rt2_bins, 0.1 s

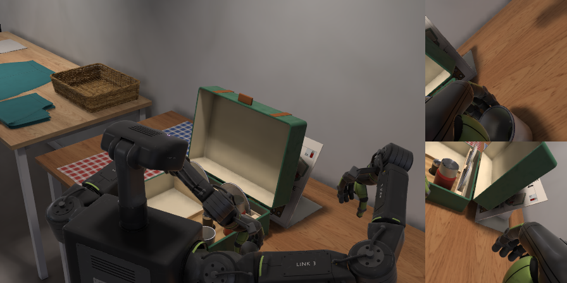R 441 -415 241, 0 1 -100, 65 76 1, 56, tips 15 11 124, 21 82 125, 4 82 126, -13 83 122, -28 84 109. L 318 -171 85, 1 0 -100, -93 36 -1, 58, tips 16 -11 124, 21 -83 125, 4 -84 125, -13 -79 121, -27 -79 109. Base. Camera -748 -580 1021, 80 39 -46, 45 -89 1

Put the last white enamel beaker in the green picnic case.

0 128 128 128 128 128 128 107 128 128 128 128 128 128 128 128 128 128 128 128 128 128 128 128 128 132 128 128 128 140 128 128 128 128 128 128 128 128 128 128 128 128 128 128 128 128 128 128
